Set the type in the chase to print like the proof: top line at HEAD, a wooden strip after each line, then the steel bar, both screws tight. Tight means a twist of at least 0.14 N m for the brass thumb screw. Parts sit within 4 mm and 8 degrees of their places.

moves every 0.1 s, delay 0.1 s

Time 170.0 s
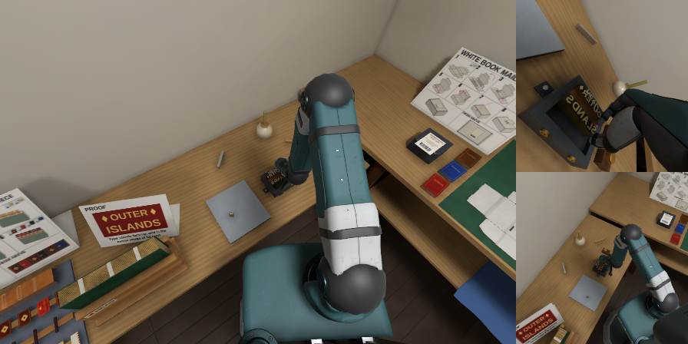C558 R531716383531593519447500585011t514528624i516564625m507544564e534579340 E498558

R482487493501493499500
R466493485502488498500t501500500m500499507
R453498478503483497500m500500505
R449500473504481496500m500501504
R449501470504480497500m500500502
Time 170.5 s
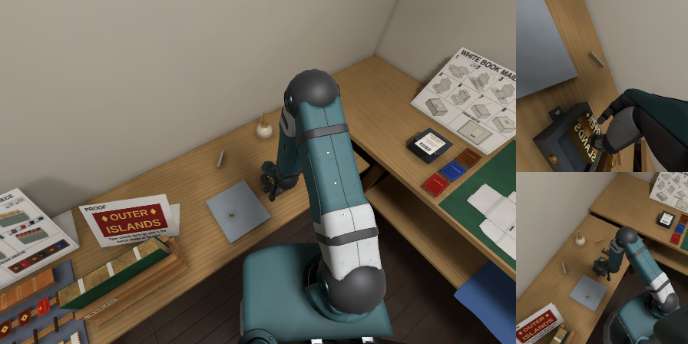C558 R514711376530591529431500572013t515527624i516566625m507544571e525574336 E498558

R451502468505481497500m500500502
R453502465505481497500m500500502
R455501463505480497500m500500502
R458501461505480498500
R462501458505481498500
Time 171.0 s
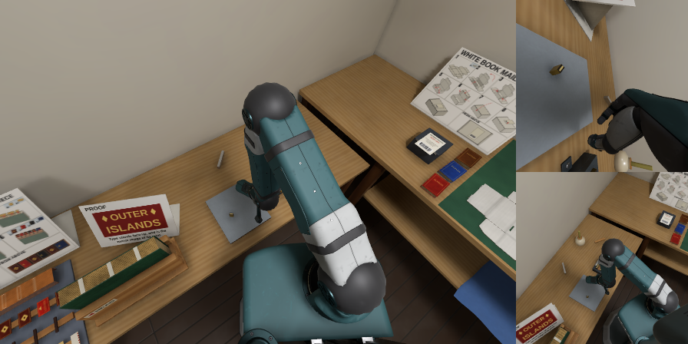C558 R487712356520585549408500538013t515527624i516566625m507544574e501577328 E498558

R465502458505481498500
R468505459505482499500
R473510462504484499500
R484517474503489499500
R492519488501495500500
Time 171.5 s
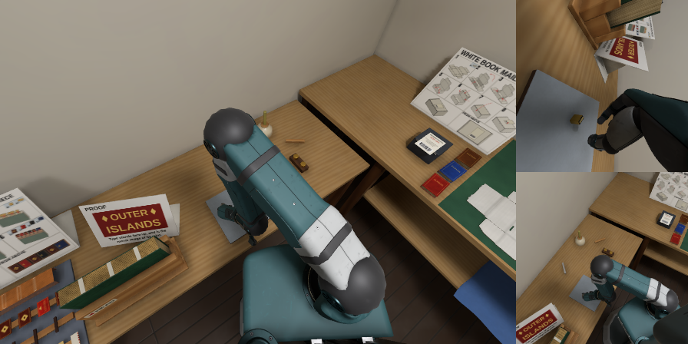C558 R473715338507580559401501510013t515527624i516566625m507544574e487582320 E498558

R497513495
hold
hold
hold
R500506501499501500500t500506500i500497500
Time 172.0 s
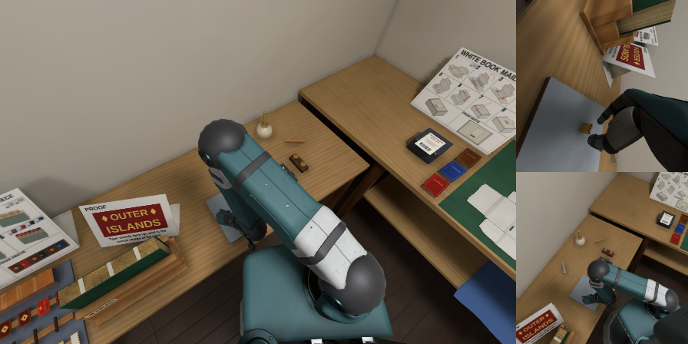C558 R472719336505580560400500508013t515527624i516566625m507544574e483588319 E498558

R500510502497502501500
R500507501t500505500i500497500
R500502501497502501500t500505500i500497500
R500500502489510502500t500505500i500497500
R499499503482516504500t500501499i499500500
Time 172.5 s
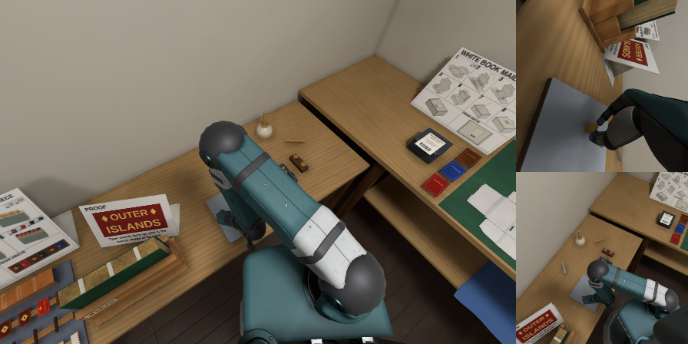C558 R472722336508586551401500517005t515534625i516563625m507544574e484589320 E498558

R499499502487512503500m500500499
R500499501
R500499501499501500500t500502500i500497500m500500498
hold
R500500500
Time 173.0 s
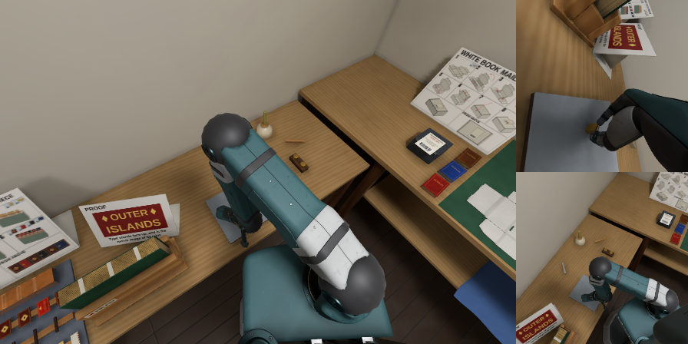C558 R472722337511591540404500528005t515533624i515563626m507544572e486585320 E498558

Rt501503499i501497499
R500496500t501507498i501494498m500500498
R500490500i501494498m500500497
R501480500t500507498i501493498m500500497
R503473503500501500500m500500497
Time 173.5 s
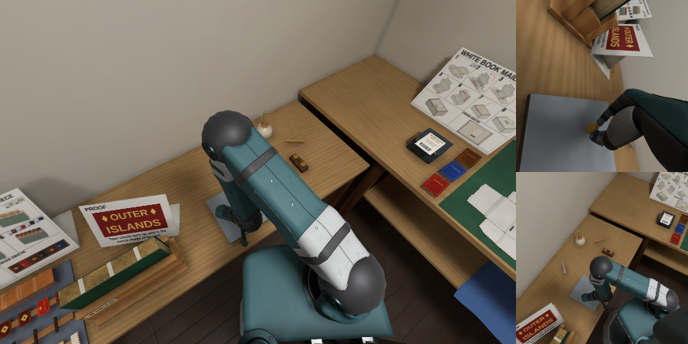C558 R472719336511591540404500528004t515534624i516562625m507544570e486583319 E498558

R511474517500505500500m500500497
R521480532500510500500m500500497
R530489540500513499500m500500497
R536496543500514499500
R540498543501515500500
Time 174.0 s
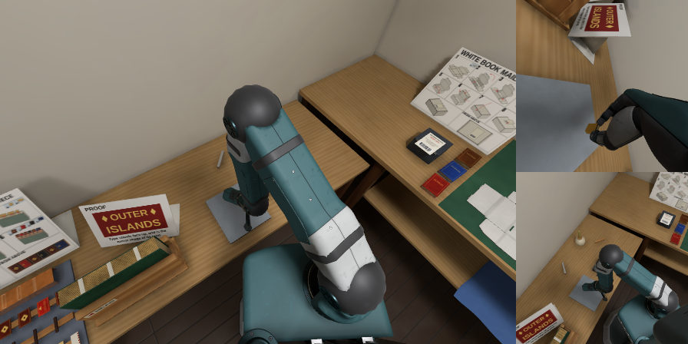C558 R484709353519591537411500545004t515534624i516562625m507544565e501571324 E498558

R544499542501515500500
R548499540501515499500
R550499537501514499500
R553499535501515499500
R556499532501515499500
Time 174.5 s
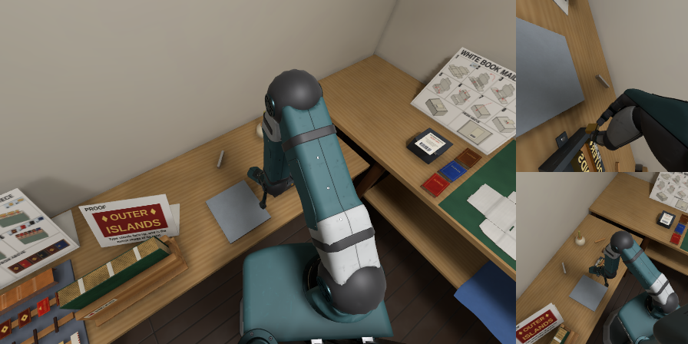C558 R509708373529591531427500568004t515534624i516562625m507544565e520571333 E498558

R558499529501515499500
R557501524500514499500
R545506516500510499500
R529511509501506499500
R514509504501503500500
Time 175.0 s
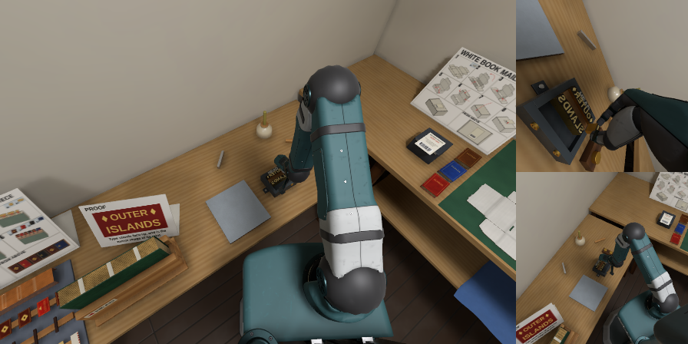C558 R533711384535590525442500582004t515534624i516562625m507544565e535574338 E498558

hold
R502500500
hold
hold
R500500500500500500500
R500502500499501500500
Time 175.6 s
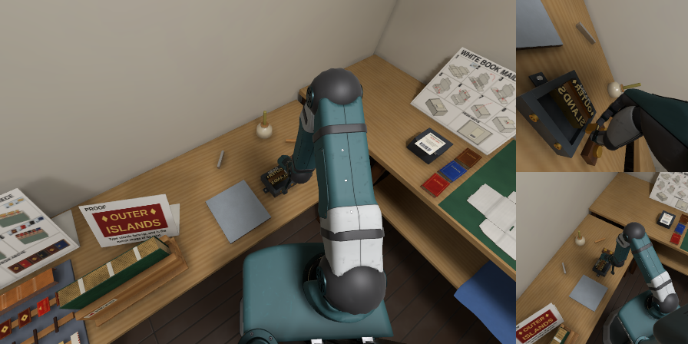C558 R534711384535590525443500582004t515534624i516562625m507544565e536575338 E498558

R500507501497502501500
R500508501497502502500
R498505500
R497503499499501501500
hold
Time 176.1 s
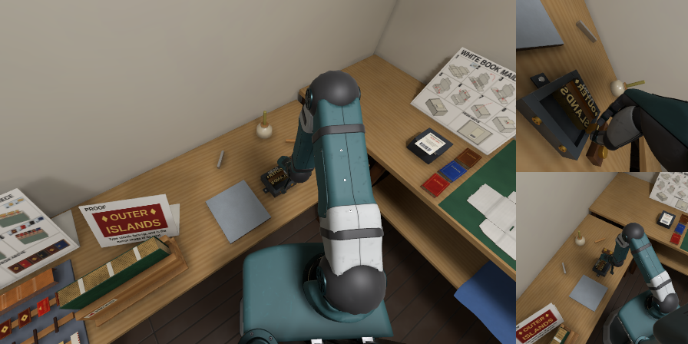C558 R534714384534592521445501584004t515534624i516562625m507544565e536577339 E498558

R499501499
hold
R499502499
R500504500
R500506500
